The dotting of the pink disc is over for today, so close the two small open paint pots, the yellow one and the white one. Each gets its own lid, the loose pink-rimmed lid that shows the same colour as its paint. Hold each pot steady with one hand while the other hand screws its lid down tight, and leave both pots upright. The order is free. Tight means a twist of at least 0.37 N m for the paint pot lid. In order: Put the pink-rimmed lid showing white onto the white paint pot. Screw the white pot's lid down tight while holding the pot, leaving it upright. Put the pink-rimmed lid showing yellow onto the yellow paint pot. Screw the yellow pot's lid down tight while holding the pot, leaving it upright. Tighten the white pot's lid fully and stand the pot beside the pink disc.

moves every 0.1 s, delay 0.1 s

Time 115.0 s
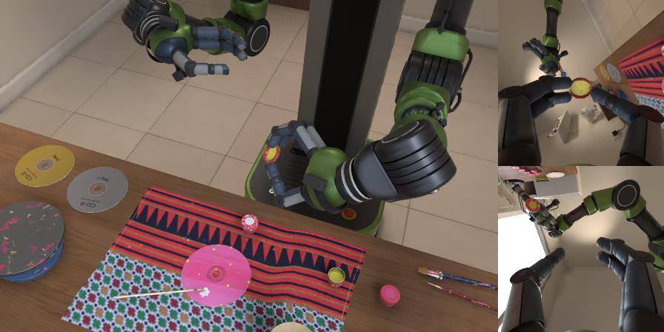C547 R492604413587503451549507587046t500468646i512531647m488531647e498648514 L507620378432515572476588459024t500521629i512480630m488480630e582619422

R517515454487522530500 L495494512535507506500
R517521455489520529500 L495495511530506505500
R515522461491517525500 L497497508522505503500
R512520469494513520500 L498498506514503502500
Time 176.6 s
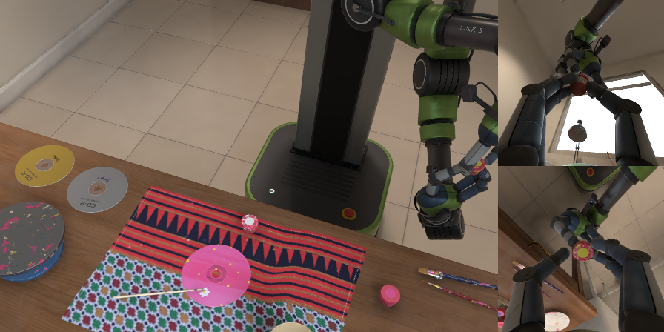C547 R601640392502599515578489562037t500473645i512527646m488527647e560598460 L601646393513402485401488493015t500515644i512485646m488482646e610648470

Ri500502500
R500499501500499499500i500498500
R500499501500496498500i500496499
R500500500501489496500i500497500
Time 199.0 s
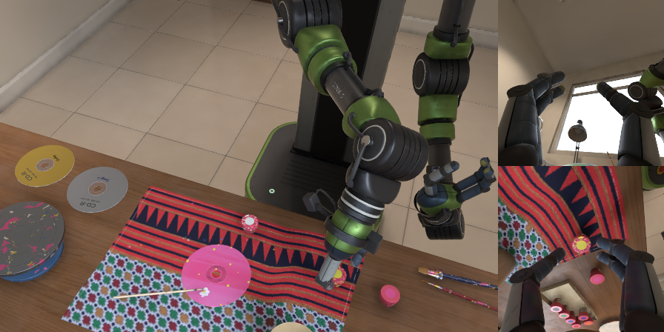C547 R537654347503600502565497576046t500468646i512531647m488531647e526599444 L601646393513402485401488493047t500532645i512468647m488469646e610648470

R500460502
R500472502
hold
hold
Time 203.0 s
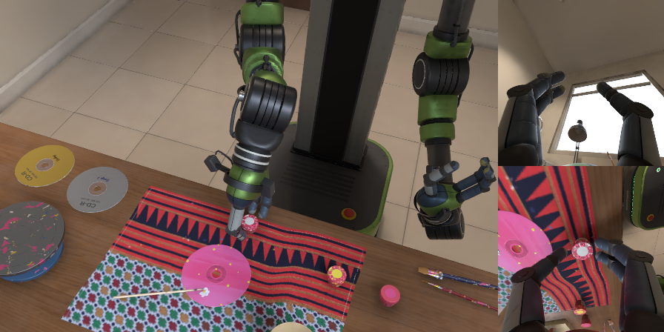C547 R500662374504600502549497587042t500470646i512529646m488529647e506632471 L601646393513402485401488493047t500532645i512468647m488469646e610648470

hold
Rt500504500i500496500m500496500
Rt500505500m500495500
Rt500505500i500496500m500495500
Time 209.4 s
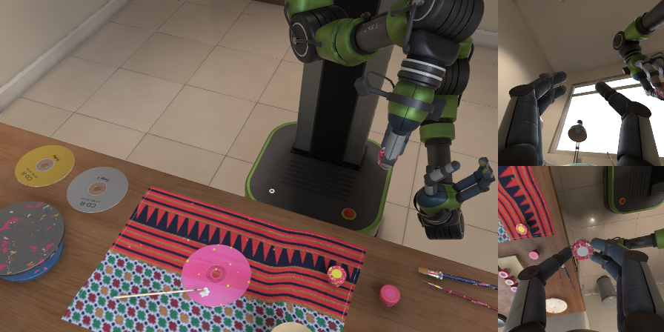C547 R565627384499600507541494591025t500480645i512523646m488520647e541616462 L601646393513402485401488493043t500530646i512471647m488471647e610648470

R578505515504497502500
R572508514505498503500m500496498
R563512513506498503500m500495498
R554515512506498503500
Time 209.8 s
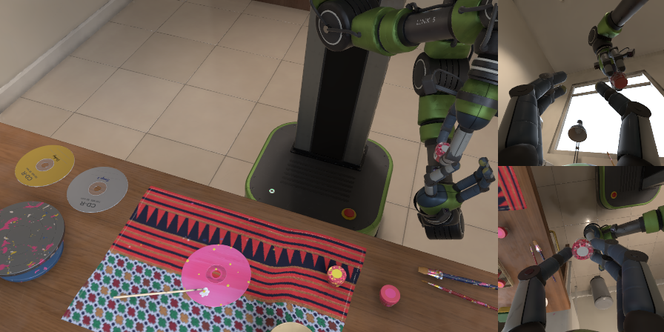C547 R589629388496599512539491592025t500480645i512523646m488520647e553607462 L601646393513402485401488493043t500530646i512471647m488471647e610648470

R539518511505498502500t500507498i500494499
R525520509i500493498m500495498
R513520507502499500500t500508497m500494498
R504519505501500500500t500505498i500495499m500496499
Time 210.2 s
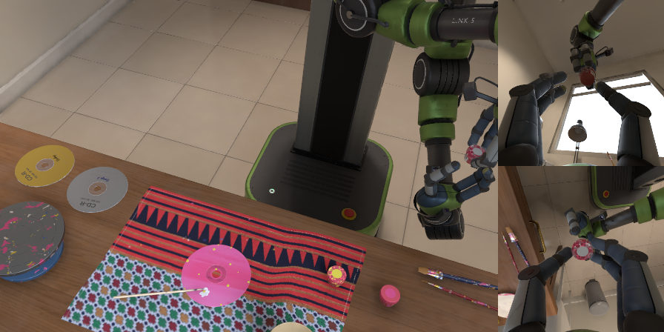C547 R601635391493598517537487592024t500480645i512523646m488520646e559602462 L601646393513402485401488493043t500530646i512471647m488471647e610648470

R501514504
R499509503
hold
hold
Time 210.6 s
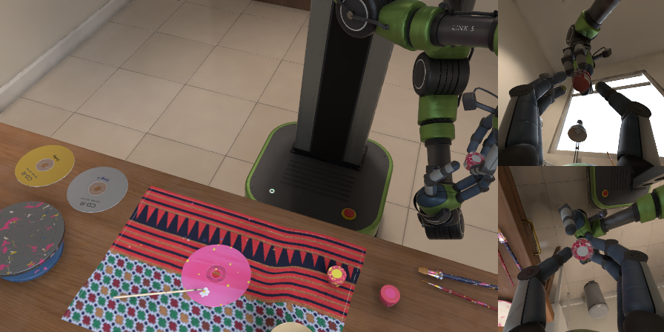C547 R602639392493598518538486592025t500479645i512523646m488520646e558603463 L601646393513402485401488493043t500530646i512471647m488471647e610648470

hold
hold
hold
hold
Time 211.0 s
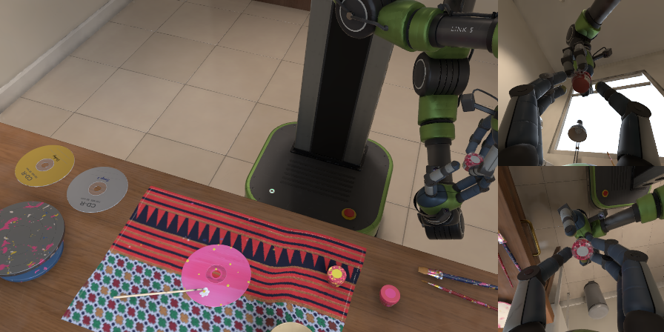C547 R602639392493598517538486592025t500479645i512523646m488520646e558603463 L601646393513402485401488493043t500530646i512471647m488471647e610648470

hold
hold
hold
hold
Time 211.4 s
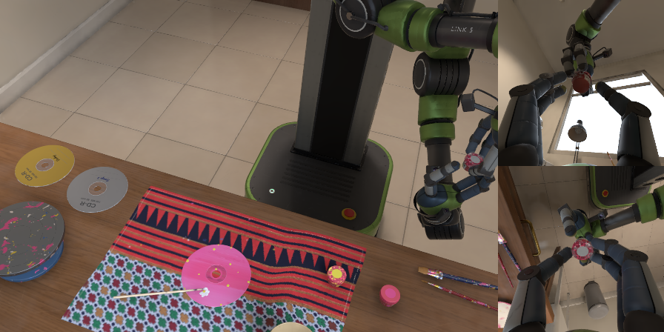C547 R602639392493598517538486592025t500479645i512523646m488520646e558603463 L601646393513402485401488493043t500530646i512471647m488471647e610648470

R499499501
hold
hold
hold
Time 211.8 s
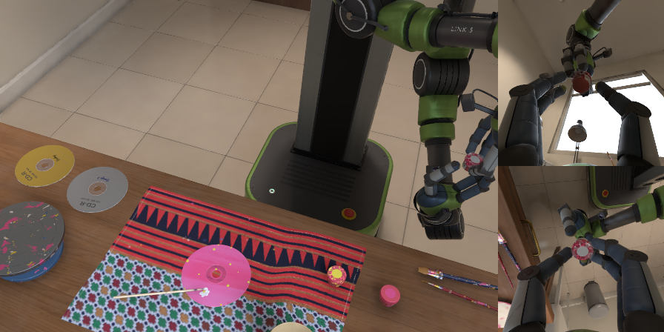C547 R602639392493598517538486592025t500479645i512523646m488520646e558603463 L601646393513402485401488493043t500530646i512471647m488471647e610648470

hold
hold
hold
hold
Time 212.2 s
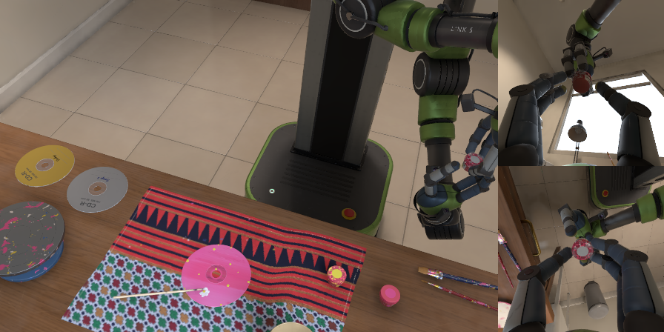C547 R602639392493598517538486592025t500479645i512523646m488520646e558603463 L601646393513402485401488493043t500530646i512471647m488471647e610648470

hold
hold
hold
hold
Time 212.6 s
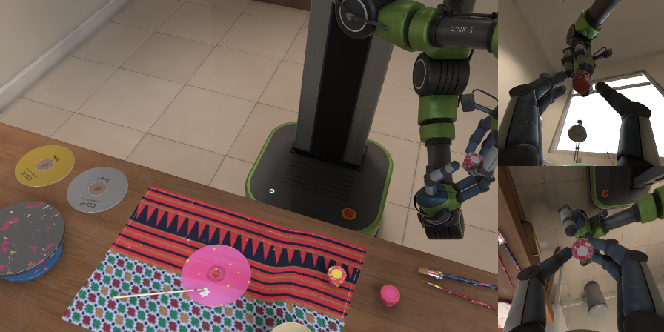C547 R602639392493598517538486592025t500479645i512523646m488520646e558603463 L601646393513402485401488493043t500530646i512471647m488471647e610648470

Rt500505499i500494498
hold
hold
R499499501500503501500
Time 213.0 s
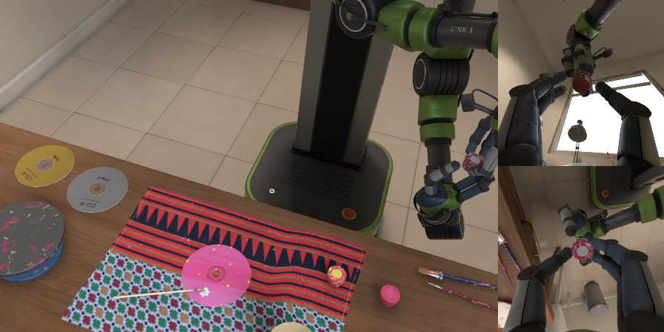C547 R602639392493598517538486592025t500479645i512522646m488520646e558603463 L601646393513402485401488493043t500530646i512471647m488471647e610648470

R499499501500509501500
R499500500500516502500
R499501499500523502500
R499501499500523502500
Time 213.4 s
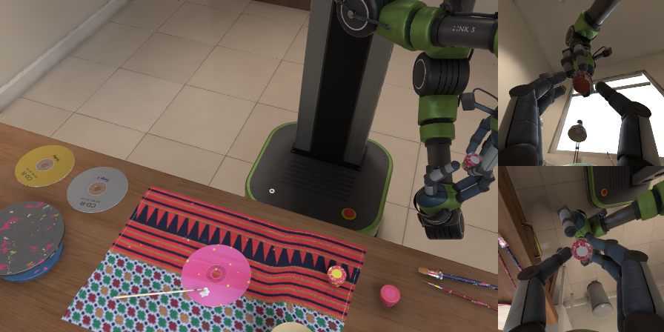C547 R601640392494598518546487588025t500479645i512522646m488520646e559600462 L601646393513402485401488493043t500530646i512471647m488471647e610648470

R499500499500518502500
R499499501500511501500
hold
hold
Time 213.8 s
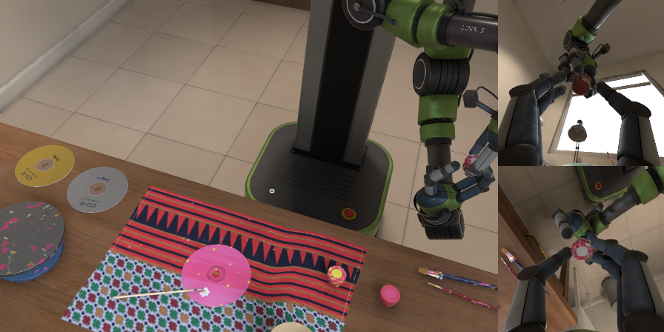C547 R601640391496598520562487577025t500479645i512522646m488520646e560596460 L601646393513402485401488493043t500530646i512471647m488471647e610648470

hold
hold
hold
hold
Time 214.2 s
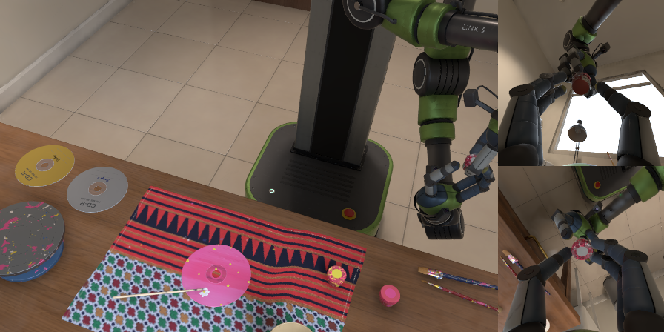C547 R601640391496598520563487577025t500479645i512522646m488520646e560596460 L601646393513402485401488493043t500530646i512471647m488471647e610648470

hold
hold
hold
hold
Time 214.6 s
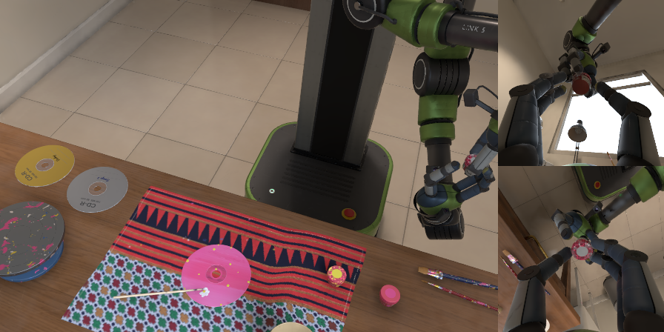C547 R601640391496598520563487577025t500479645i512522646m488520646e560596460 L601646393513402485401488493043t500530646i512471647m488471647e610648470

hold
hold
hold
hold
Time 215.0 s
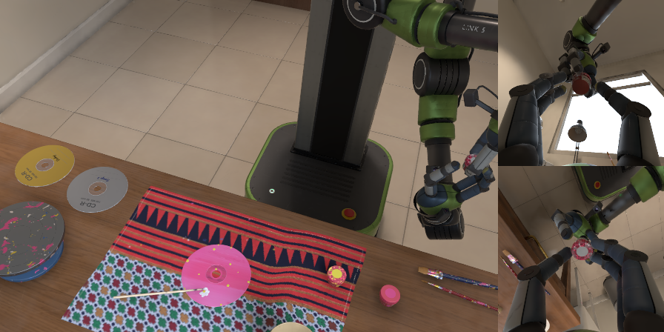C547 R601640391496598520563487577025t500479645i512522646m488520646e560596460 L601646393513402485401488493043t500530646i512471647m488471647e610648470

hold
hold
hold
hold
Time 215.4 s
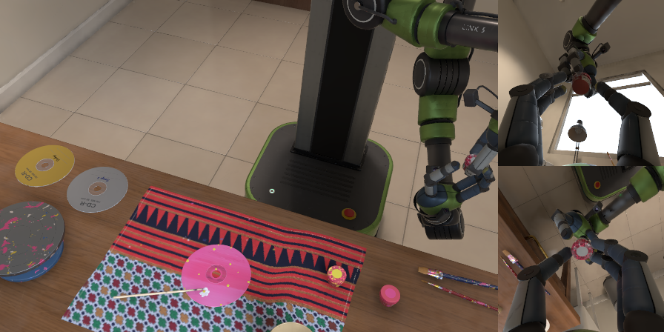C547 R601640391496598520563487577025t500479645i512522646m488520646e560596460 L601646393513402485401488493043t500530646i512471647m488471647e610648470

hold
hold
hold
hold
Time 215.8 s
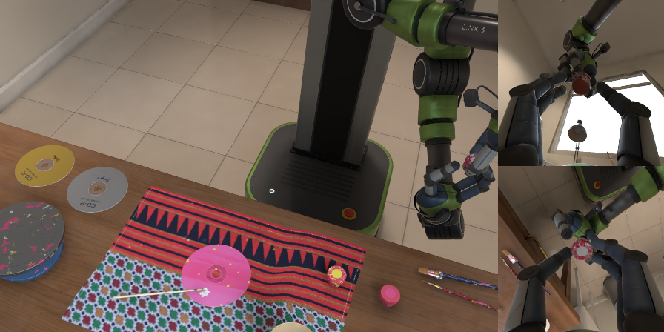C547 R601640391496598520563487577025t500479645i512522646m488520646e560596460 L601646393513402485401488493043t500530646i512471647m488471647e610648470

hold
Lt500499500i500501500m500502500
L499498502t500495500i500505500m500506500
hold
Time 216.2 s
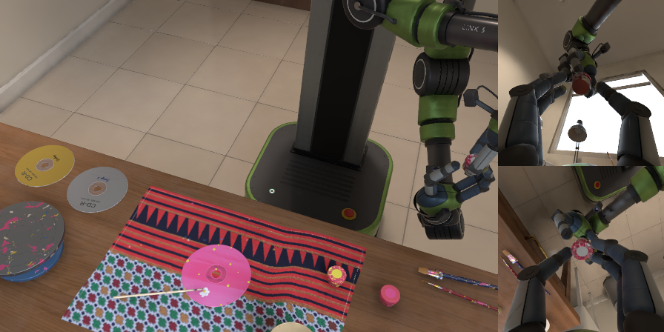C547 R601640391496598520563487577025t500479645i512522646m488520646e560596460 L601646393513402485401488493042t500530646i512471647m488472647e610648470

L498498502t500495500i500505500m500506500
Lt500495500i500501500m500506500
Lt500495500m500506500
R500500501 Lt500495500i500499500m500506500
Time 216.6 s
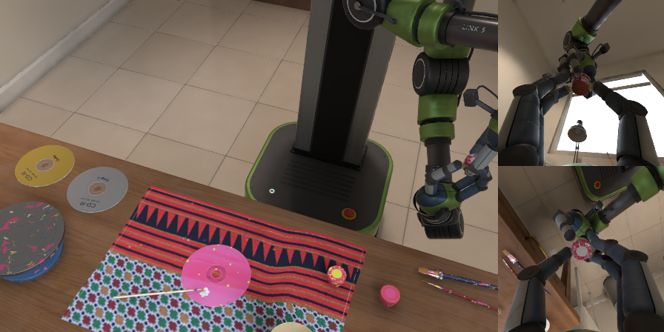C547 R601640391496598520563487577025t500479645i512522646m488519646e560596460 L600646394513402485401488493030t500523646i512475647m488479647e610648470

Lt500495500m500506500
Lt500495500m500503500
Lt500499499i500502499m500502499
L500498501t500493497i500508498m500508497
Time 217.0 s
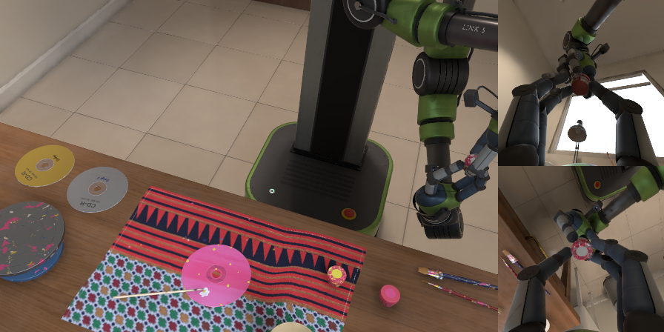C547 R602640391496598520563487577025t500479645i512522646m488519646e560596460 L600646394513402485401488493024t500519646i512474647m488482648e610648470

Lt500486494i500513496m500514494
Rm500498500 Lt500482492i500515496m500517493
Lm500517493
Lm500519493
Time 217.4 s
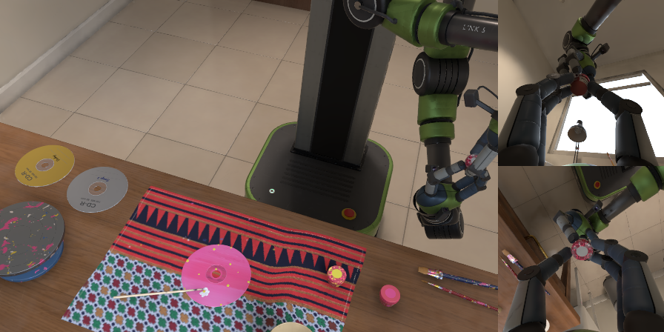C547 R602640391496598520563487577025t500479645i512522646m488519646e560596460 L600646394513402485401488493017t500516644i512484644m488482647e610648470

Lm500520492
Lt500485494
Rt500504499i500496499
Rt500501500i500499500m500499500
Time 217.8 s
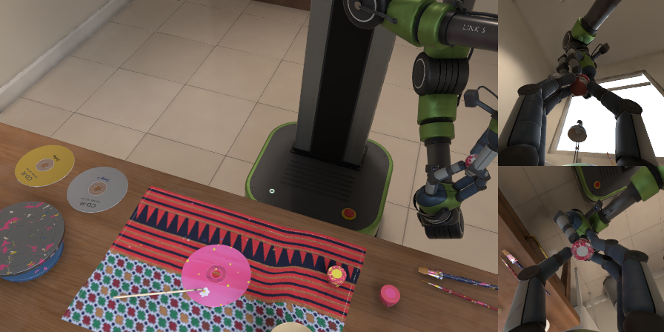C547 R602640391496598520563487577025t500479645i512523646m488520647e560596460 L600646394513402485401488493016t500516644i512484644m488482647e610648470

Rt500499500i500501500m500501500
Rt500498500i500502500m500502500
Rt500496500i500503500m500504500
Rt500495500i500504500m500505500
